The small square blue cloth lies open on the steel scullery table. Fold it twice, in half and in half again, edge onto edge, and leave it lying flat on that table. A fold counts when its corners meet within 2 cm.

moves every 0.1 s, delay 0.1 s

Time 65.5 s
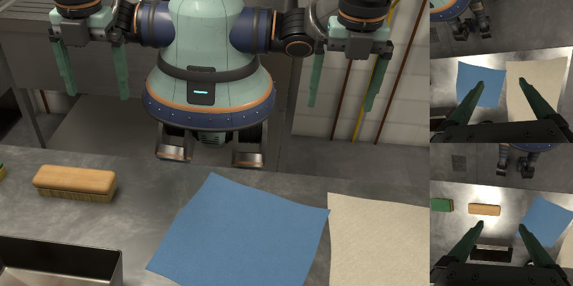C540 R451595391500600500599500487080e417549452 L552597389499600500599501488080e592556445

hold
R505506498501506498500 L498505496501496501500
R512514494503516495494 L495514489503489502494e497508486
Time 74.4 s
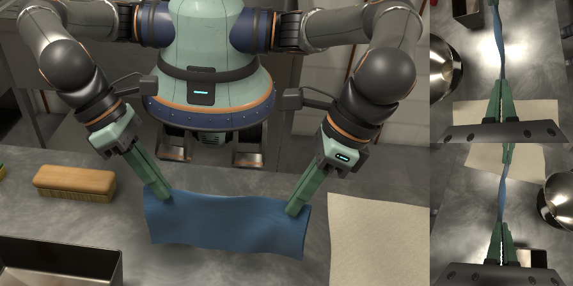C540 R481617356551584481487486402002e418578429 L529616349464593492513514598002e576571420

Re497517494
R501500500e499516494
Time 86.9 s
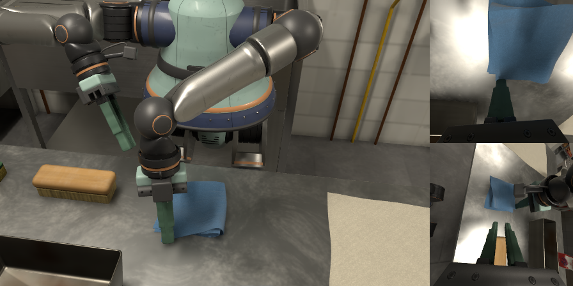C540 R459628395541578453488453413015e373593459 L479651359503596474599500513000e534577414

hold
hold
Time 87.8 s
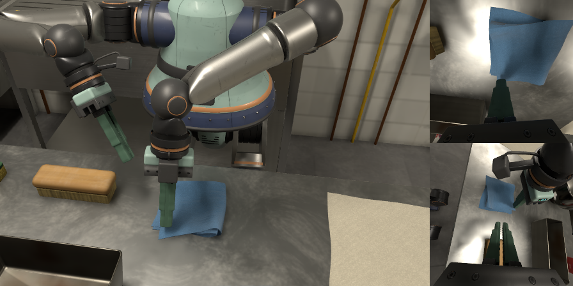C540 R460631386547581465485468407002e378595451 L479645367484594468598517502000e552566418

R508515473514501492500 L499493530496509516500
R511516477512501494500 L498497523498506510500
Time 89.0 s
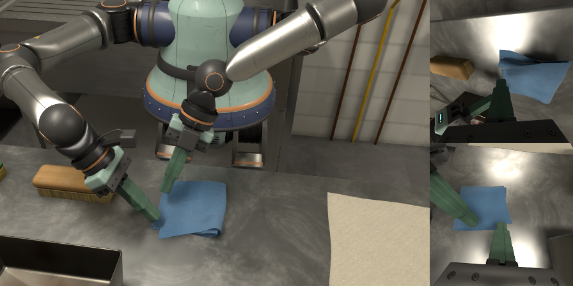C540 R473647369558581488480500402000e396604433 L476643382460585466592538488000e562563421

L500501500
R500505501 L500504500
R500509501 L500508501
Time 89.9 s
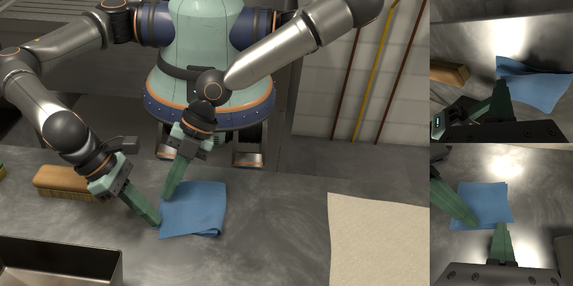C540 R473651369558581488480500402000e396606433 L476649383460585466592538488000e560564420

hold
hold
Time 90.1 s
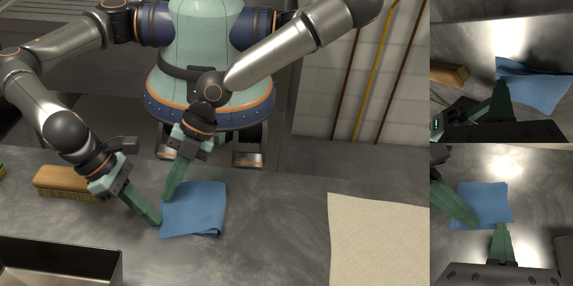C540 R473651369558581488480500402000e396606433 L476649383460585465592538488000e559563420

hold
R500502500
R500503500
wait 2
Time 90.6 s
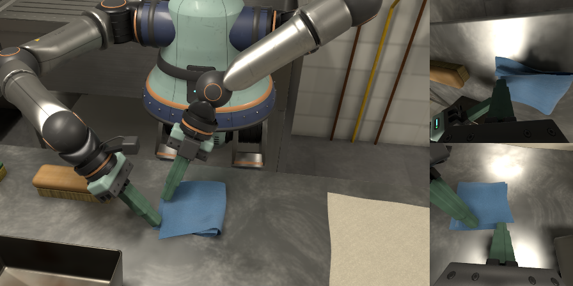C540 R473651369558581488480500402000e396606433 L476649383460585465592538488000e559563420

L499501503
L499501506
L499501508
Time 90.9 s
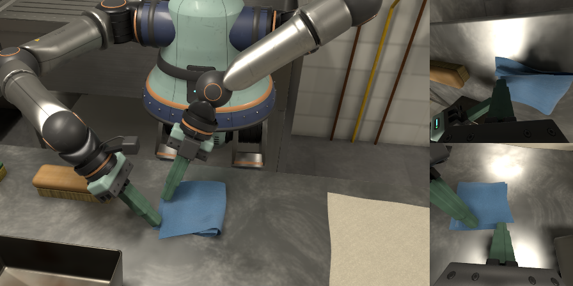C540 R473651369558581488480500402000e396606433 L476649384460585465592538488000e559563421

L499501508
L498501507
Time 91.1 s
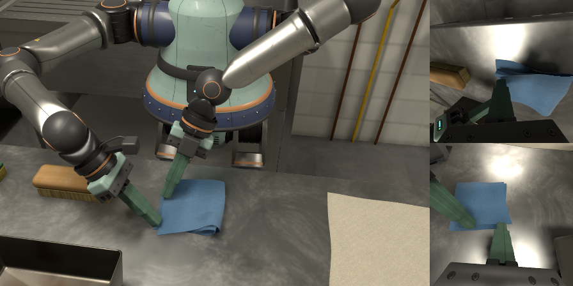C540 R473651369558581488480500402000e396606433 L476649385460585465592538488000e559562421

L498501505
hold
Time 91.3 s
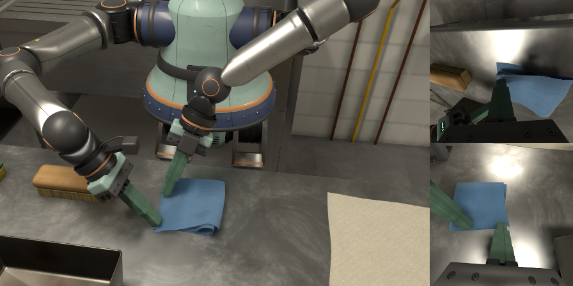C540 R473651369558581488480500402000e396606433 L475649387460585465592538488000e558562422

L500501501
hold
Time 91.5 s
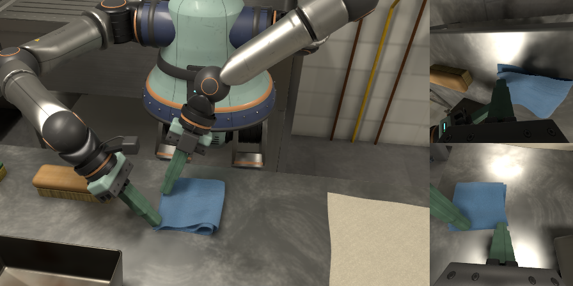C540 R473651369558581488480500402000e396606433 L475649387460585465592538488000e558562422

hold
L500501502
L500501504
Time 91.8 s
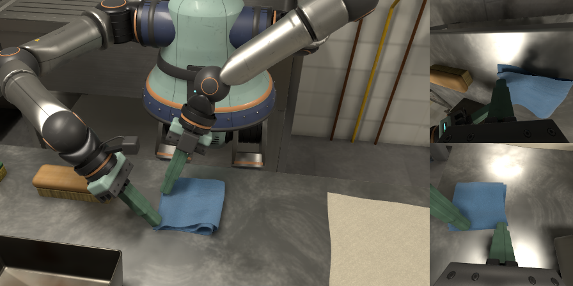C540 R473651369558581488480500402000e396606433 L475649387460585465592538488000e558562422

L500501504
R499502500 L499501502
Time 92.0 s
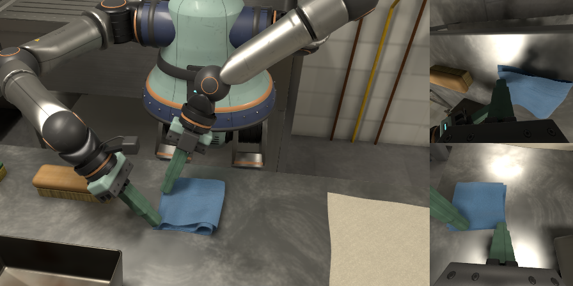C540 R473651369558581488480500402000e396606433 L475649388460585465592538488000e558561422

R498498500 L499501501
R495492501
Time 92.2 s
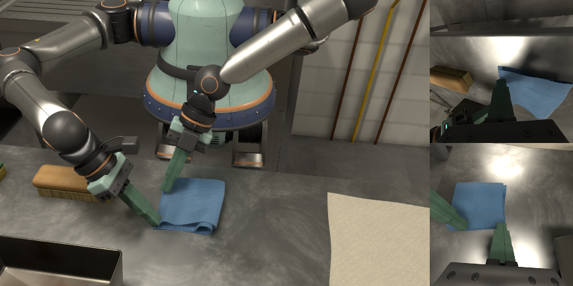C540 R473651369558581488480500402000e395606433 L475649389460585465592538488000e558561422

R490485501
R486481502
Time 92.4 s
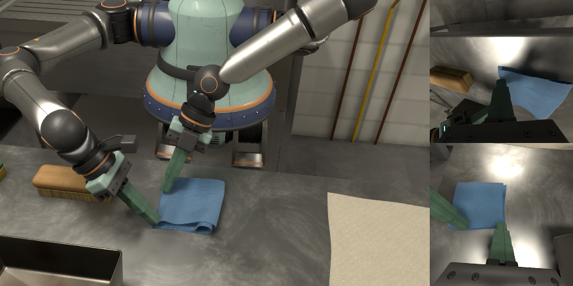C540 R472649370558581488480500402000e394605434 L475649389460585465592538488000e558561422

R486483502
R490488501
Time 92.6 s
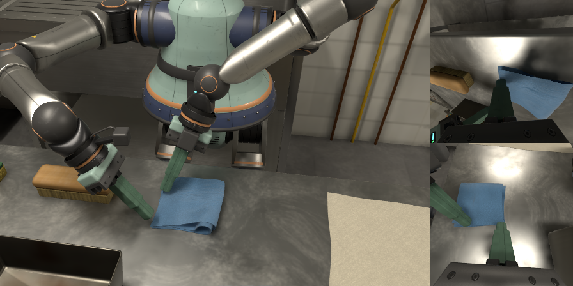C540 R468645370558581488480500402000e392603436 L475649389460585465592538488000e558561422

R494494500
hold
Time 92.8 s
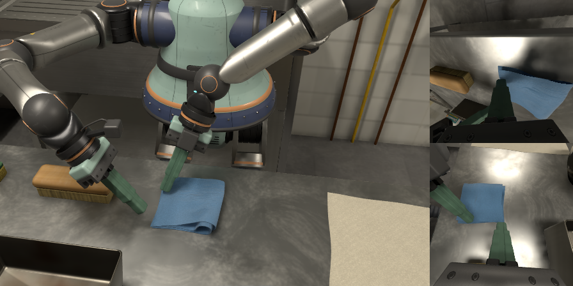C540 R467643370558581488480500402000e392602436 L475649389460585465592538488000e558561422

R500500500
hold
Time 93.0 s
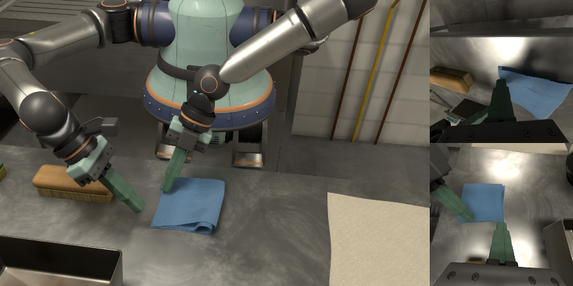C540 R466642370558581488480500402000e392602436 L475649389460585466592538488000e558561422

hold
L500497500
L501493500
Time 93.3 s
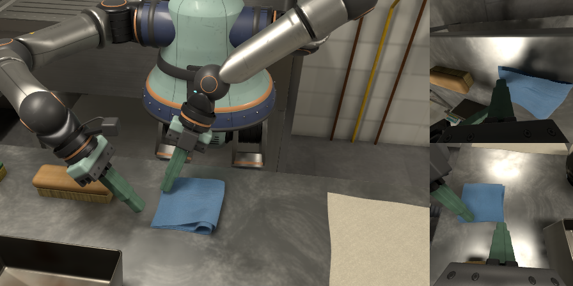C540 R466642370558581488480500402000e392602436 L475649389461585466592538488000e558561422

L503487499
L505482498
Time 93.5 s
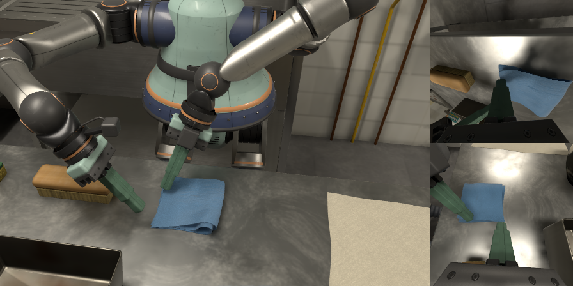C540 R466643370558581488480500402000e392602436 L476646389460585466592538488000e560560423

L507477498
L509475498
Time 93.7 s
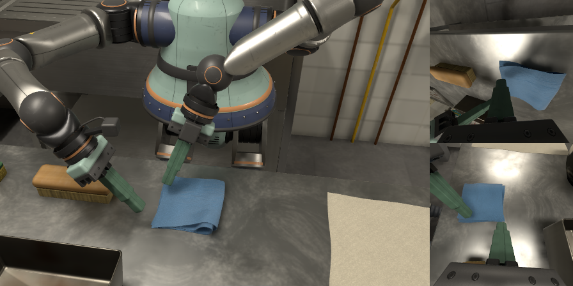C540 R466642370558581488480500402000e392602436 L477641388460585466592538488000e563560424

L509478498e513495508
L507485499
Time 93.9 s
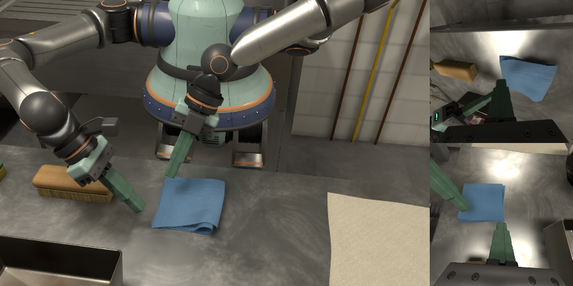C540 R466642370558581488480500402000e392602436 L479636388460585466592538488000e566558426

L503492499
hold
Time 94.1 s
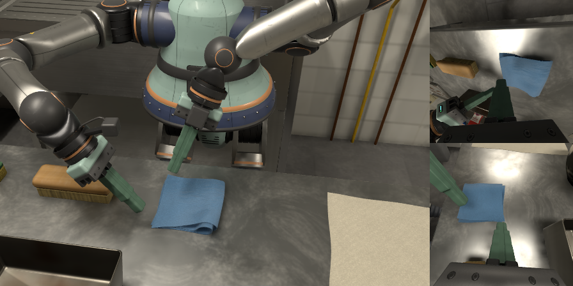C540 R466642370558581488480500402000e392602436 L480634388460585466592538488000e568558427

hold
hold
L499508504501501491500
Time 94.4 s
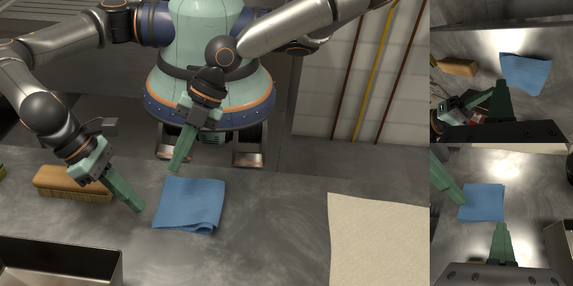C540 R466643370558581488480500402000e392602436 L480634388460585466592538488000e568558427

L498516508503501482500
L496521511504501477500
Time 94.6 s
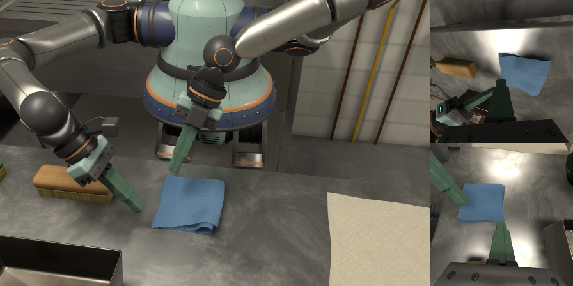C540 R467642370557581488480500402000e392602436 L480637389468589467595529488000e560557425

L497522512504501477500
L498521511503501483500
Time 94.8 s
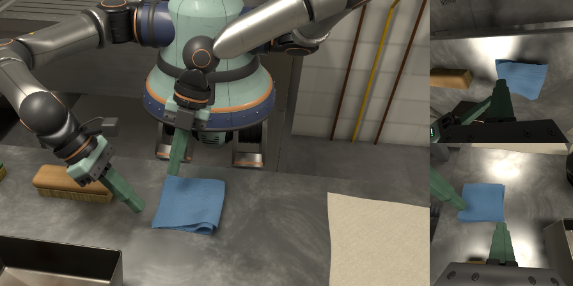C540 R466643370558581488480500402000e392602436 L479641392484594470598513488000e550558424

L499517508501501491500
L501514505500501496500
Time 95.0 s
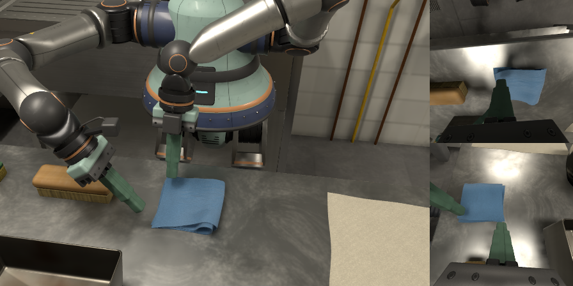C540 R466643370558581488480500402000e392602436 L479645394494596472599502487000e545559424

L501512504e493501500
L500509503500500500500e495500501
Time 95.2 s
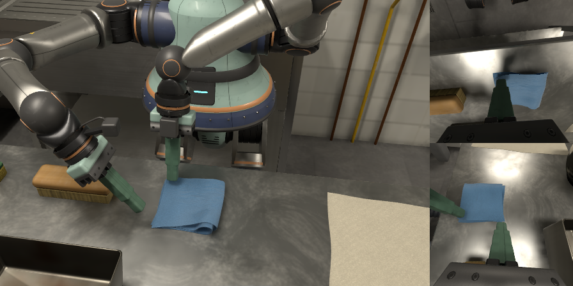C540 R466642370558581488480500402000e392602436 L479648395496596472599500486000e543559423

L500505502
L500503500
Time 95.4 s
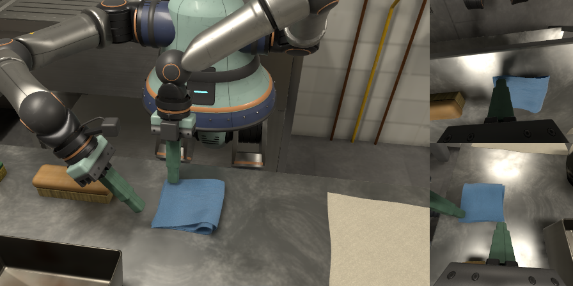C540 R466643370558581488480500402000e392602436 L479650395496596472599500487000e543559424

hold
hold
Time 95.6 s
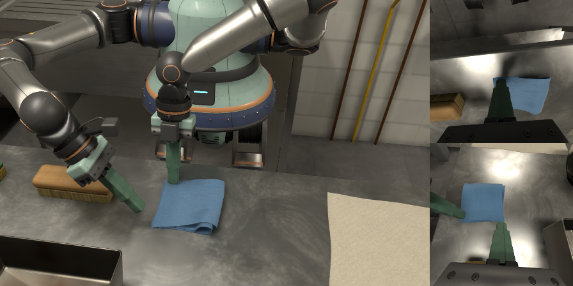C540 R466642370558581488480500402000e392602436 L479650395496596472599500487000e542559424

hold
L500497500
L501492500
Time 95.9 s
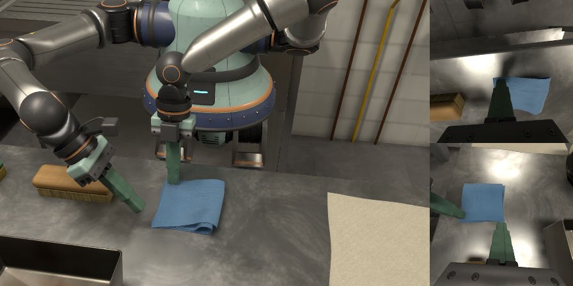C540 R466643370558581488480500402000e392602436 L479650395496596472599500487000e543559424

L502486497500500502500
L503481495500500505500
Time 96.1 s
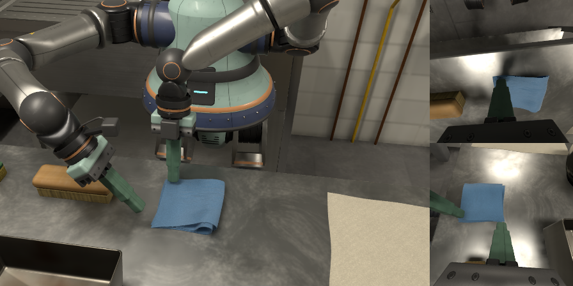C540 R466643370558581488480500402000e392602436 L479647395495596472599501487000e545559424

L505477493499500507500
L506476492499500508500
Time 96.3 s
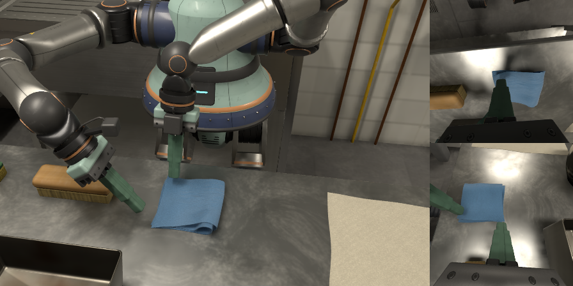C540 R466643370558581488480500402000e392602436 L480642393490595472599506487000e550557425

L505480493499500507500
L504486495500500505500
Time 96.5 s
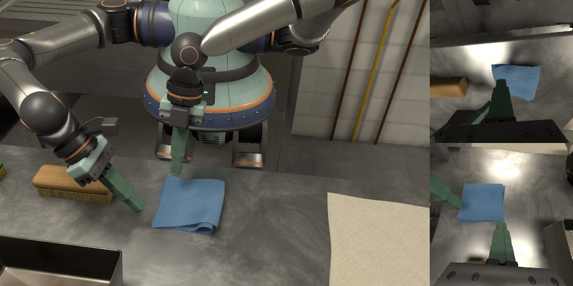C540 R466642370558581488480500402000e392602436 L482638392485594471598512486000e556557425

L502492497
hold
